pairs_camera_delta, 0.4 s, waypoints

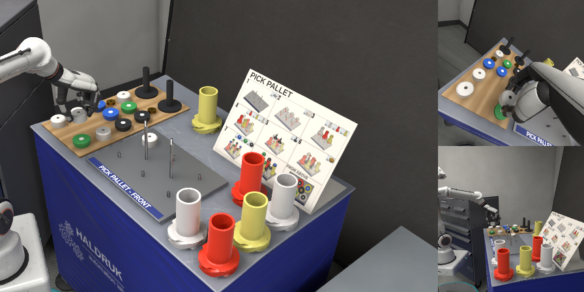R -459 -108 1692, -6 80 59, 71 -38 59, 43, tips 21 34 176, 35 98 178, 9 97 177, -14 59 81, -31 59 73. Base. Camera 1053, 6 -81 -59

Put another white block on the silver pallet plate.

position x=+79 y=+37 z=-36 rotation rx=+0.0 ry=-0.4 rz=-0.3 grip=-15 thumb thumb_x=+4 thumb_y=+33 thumb_z=-9 index index_x=-3 index_y=-19 index_z=-5 middle middle_x=+0 middle_y=-13 middle_z=-5 ring ring_x=+0 ring_y=+2 ring_z=-1 little little_x=+0 little_y=+1 little_z=-1 | base forward=+0 left=+0 turn_left=+0.0
